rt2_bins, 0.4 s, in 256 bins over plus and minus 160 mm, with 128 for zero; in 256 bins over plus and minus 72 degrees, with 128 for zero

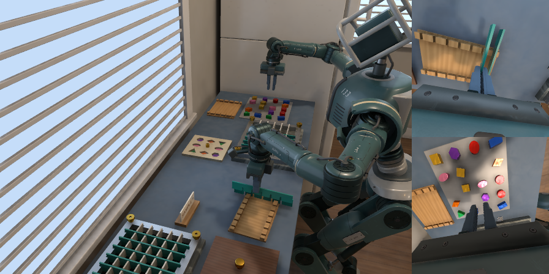R 432 -369 140, 0 0 -100, -100 0 0, 14. L 354 333 68, 0 0 -100, -7 -100 0, 3. Base. Camera 212 1241 799, 28 -81 -51, -95 -32 -1

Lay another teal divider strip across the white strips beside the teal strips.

0 128 128 128 128 128 128 222 133 73 147 128 128 129 255 128 128 128
